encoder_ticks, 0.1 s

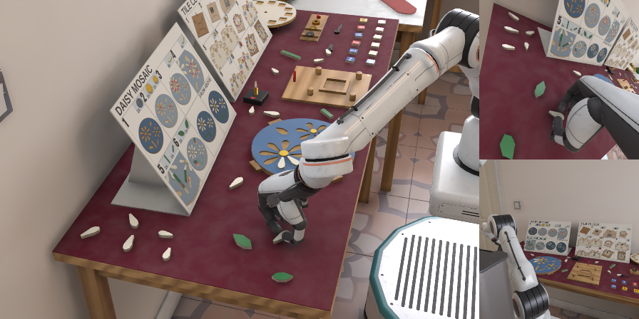R joints -59 37 71 -58 94 78, 481 509 4, -10 7 -99, 76 -63 -12, 3, tips 24 47 154, 26 81 156, 9 62 103, -14 57 92, -30 55 83. Torso joints 321. Base. Camera 241 1462 969, 26 -75 -61, -95 -31 -3
1374,2468,2857,1383,3122,2938,3,24,47,154,26,81,156,9,62,103,-14,57,92,-30,55,83,321,0,0,2048

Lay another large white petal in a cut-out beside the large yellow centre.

1379,2447,2855,1374,3150,2927,0,24,52,154,26,78,156,9,62,98,-14,57,88,-29,56,80,321,0,0,2048
